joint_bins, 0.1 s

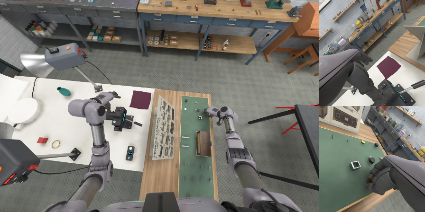R joints 14 26 53 63 -53 -70, 465 -436 28, 0 0 -100, 81 59 0, 12, tips 15 32 125, 22 60 125, 5 58 126, -11 40 66, -27 38 60. L joints 8 10 122 21 -94 -10, 481 270 319, 0 0 -100, -94 34 0, 96, tips 15 12 123, 26 -105 124, 5 -106 125, -16 -106 122, -40 -102 103. Torso joints 732. Base. Head -3 69. Camera 216 -3 939, 36 -2 -93, -5 -100 0

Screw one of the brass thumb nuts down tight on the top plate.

128 128 128 128 128 128 0 129 130 127 128 128 128 128 128 128 128 128 127 128 128 127 128 128 128 128 128 128 255 128 128 128 128 128 128 128 128 128 128 128 128 128 128 128 128 128 128 128 128 128
